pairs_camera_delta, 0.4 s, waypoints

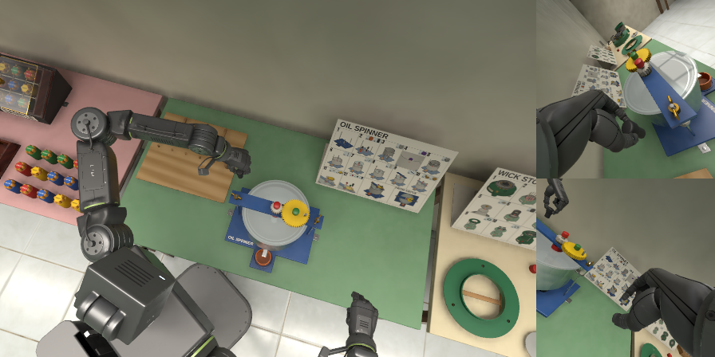R 216 323 856, 6 3 100, 27 -96 2, 15, tips 12 20 104, 13 59 106, 5 37 62, -8 34 55, -18 33 50. L -89 -21 1062, -4 35 94, -99 -12 0, 10, tips 13 -22 104, 13 -52 105, 6 -38 53, -8 -35 47, -18 -35 43. Base. Camera 2055, 3 -36 -93

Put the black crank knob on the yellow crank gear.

R: position x=+1 y=+0 z=+0 rotation rx=+0.1 ry=+0.0 rz=+0.0 thumb thumb_x=+0 thumb_y=+0 thumb_z=+0 index index_x=+1 index_y=+0 index_z=+0 middle middle_x=+0 middle_y=+0 middle_z=-1 ring ring_x=+0 ring_y=+0 ring_z=+0 little little_x=+0 little_y=+0 little_z=-1 | L: position x=+139 y=+68 z=-75 rotation rx=-0.1 ry=+0.3 rz=-0.1 grip=-10 thumb thumb_x=+2 thumb_y=-19 thumb_z=-6 index index_x=+3 index_y=+18 index_z=-7 middle middle_x=+0 middle_y=+0 middle_z=+0 ring ring_x=+0 ring_y=+1 ring_z=+1 little little_x=+0 little_y=+0 little_z=+0 | base forward=+0 left=+0 turn_left=+0.0
